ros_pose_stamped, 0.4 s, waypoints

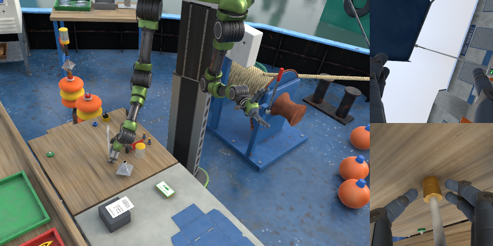R 493 -217 829, 31 -31 -90, 82 57 9, 42, tips 0 -30 146, 12 29 146, -12 29 147. L 403 524 1430, 59 55 58, 43 40 -81, 126, tips 0 75 145, 12 -74 147, -12 -74 147. Base. Camera 1544 608 2178, -73 -28 -63, -42 90 10
right_pose: {position: {x: 0.4933, y: -0.2173, z: 0.8287}, orientation: {x: 0.459, y: 0.860, z: -0.064, w: 0.214}}
right_gripper: {position: 0.0417}
right_thumb: {thumb_x: 0.0000, thumb_y: -0.0299, thumb_z: 0.1456}
right_index: {index_x: 0.0115, index_y: 0.0287, index_z: 0.1464}
right_middle: {middle_x: -0.0115, middle_y: 0.0291, middle_z: 0.1469}
left_pose: {position: {x: 0.4030, y: 0.5242, z: 1.4304}, orientation: {x: -0.418, y: 0.182, z: -0.354, w: 0.817}}
left_gripper: {position: 0.1261}
left_thumb: {thumb_x: 0.0000, thumb_y: 0.0752, thumb_z: 0.1454}
left_index: {index_x: 0.0115, index_y: -0.0741, index_z: 0.1465}
left_middle: {middle_x: -0.0115, middle_y: -0.0741, middle_z: 0.1465}
base: {forward: 0.0000, left: 0.0000, turn_left: 0.000}

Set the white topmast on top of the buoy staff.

right_pose: {position: {x: 0.4931, y: -0.2176, z: 0.8286}, orientation: {x: 0.459, y: 0.860, z: -0.064, w: 0.214}}
right_gripper: {position: 0.0306}
right_thumb: {thumb_x: 0.0000, thumb_y: -0.0249, thumb_z: 0.1456}
right_index: {index_x: 0.0115, index_y: 0.0236, index_z: 0.1464}
right_middle: {middle_x: -0.0115, middle_y: 0.0231, middle_z: 0.1470}
left_pose: {position: {x: 0.4030, y: 0.5244, z: 1.4304}, orientation: {x: -0.418, y: 0.181, z: -0.354, w: 0.817}}
base: {forward: -0.0002, left: 0.0000, turn_left: 0.000}
